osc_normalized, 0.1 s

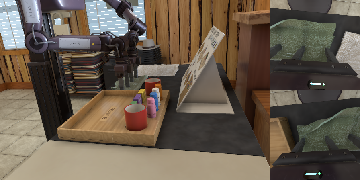R 366 -77 21, 0 0 -100, 0 100 0, 72. L 366 87 21, -1 0 -100, 0 100 0, 72. Base. Camera 697 -1001 341, -28 90 -33, 96 26 -9

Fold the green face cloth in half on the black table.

[0.024, -0.001, 0.001, 0.000, 0.000, 0.000, -0.31, 0.025, -0.002, 0.003, 0.000, 0.000, 0.000, -0.31, 0.000, 0.000, 0.000]
